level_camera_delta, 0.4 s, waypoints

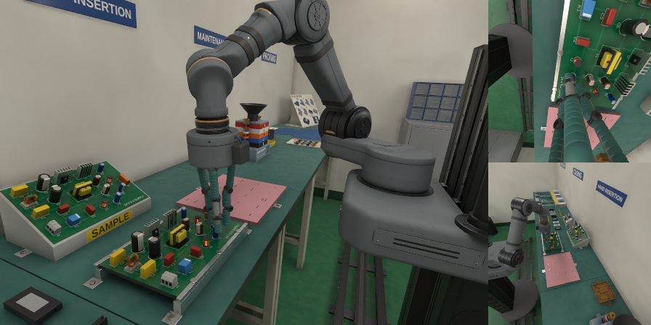R -40 290 529, 8 100 5, -86 9 -50, 21. Base. Camera 353, 1 28 96, 100 -5 0

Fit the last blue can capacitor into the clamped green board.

R487468485500525504500 B500500500
